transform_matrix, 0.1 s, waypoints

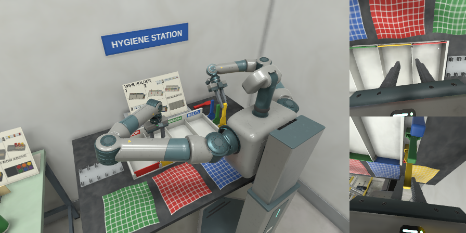R 443 -181 207, -64 5 -76, -9 -100 0, 23. L 426 342 152, 0 0 -100, 0 100 0, 52. Base. Camera -369 683 982, 69 -40 -60, -53 -85 -4
right matrix: 0.760 -0.089 -0.643 0.443 -0.071 -0.996 0.054 -0.181 -0.645 0.005 -0.764 0.207; gripper: 0.023
left matrix: -1.000 0.004 0.003 0.426 0.004 1.000 -0.002 0.342 -0.003 -0.002 -1.000 0.152; gripper: 0.052
base: 0.000 0.000 0.000

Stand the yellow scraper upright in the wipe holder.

right matrix: 0.760 -0.089 -0.643 0.443 -0.071 -0.996 0.054 -0.182 -0.645 0.005 -0.764 0.198; gripper: 0.001
left matrix: -1.000 0.007 0.007 0.426 0.007 1.000 -0.005 0.341 -0.007 -0.005 -1.000 0.152
base: 0.001 -0.001 0.001
